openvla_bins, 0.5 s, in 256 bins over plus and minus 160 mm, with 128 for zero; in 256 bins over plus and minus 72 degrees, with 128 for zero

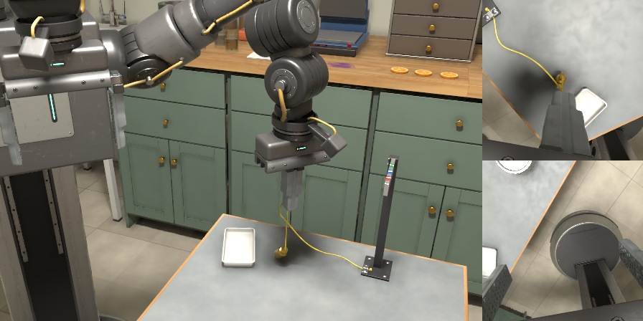R -210 -19 596, 0 90 44, -92 17 -36, 110. L 81 67 799, 0 90 44, -92 17 -35, 0. Camera 555, 0 -90 -44

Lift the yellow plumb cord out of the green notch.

128 128 128 128 128 128 255 146 181 125 128 128 128 37
